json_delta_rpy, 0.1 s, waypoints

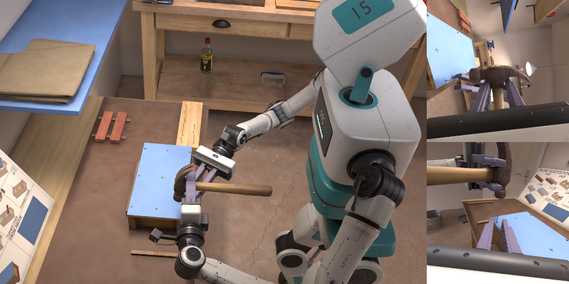R 499 93 952, 50 82 -27, 85 -52 0, 20. L 494 121 1056, 5 -100 0, 0 0 100, 32. Base. Camera 469 995 1974, -2 -75 -66, -100 -2 6

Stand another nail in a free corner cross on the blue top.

{"right": {"position": {"x": -6.9, "y": -45.3, "z": 6.1}, "rotation": {"roll": 0.0, "pitch": 0.0, "yaw": 0.1}, "grip": 0.18}, "left": {"position": {"x": -0.1, "y": -0.3, "z": 1.6}, "grip": 0.01}, "base": {"forward": -0.2, "left": 0.0, "turn_left": 0.0}}
